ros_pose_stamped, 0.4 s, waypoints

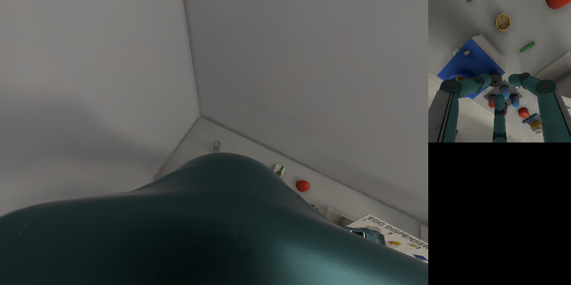R 88 -441 161, 0 -6 -100, -6 -100 6, 34, tips 0 -25 152, 22 13 152, -22 13 152. Base. Camera 90 8 962, 42 6 -91, 15 -99 0
pose: {position: {x: 0.0876, y: -0.4406, z: 0.1613}, orientation: {x: 0.999, y: -0.032, z: 0.002, w: 0.031}}
gripper: {position: 0.0343}
thumb: {thumb_x: 0.0000, thumb_y: -0.0253, thumb_z: 0.1524}
index: {index_x: 0.0222, index_y: 0.0128, index_z: 0.1524}
middle: {middle_x: -0.0220, middle_y: 0.0127, middle_z: 0.1525}
base: {forward: 0.0000, left: 0.0000, turn_left: 0.000}

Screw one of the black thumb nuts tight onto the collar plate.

pose: {position: {x: 0.0879, y: -0.4389, z: 0.1614}, orientation: {x: 0.907, y: 0.419, z: -0.013, w: 0.028}}
gripper: {position: 0.0347}
index: {index_x: 0.0222, index_y: 0.0131, index_z: 0.1523}
middle: {middle_x: -0.0218, middle_y: 0.0128, middle_z: 0.1525}
base: {forward: 0.0001, left: 0.0000, turn_left: 0.000}
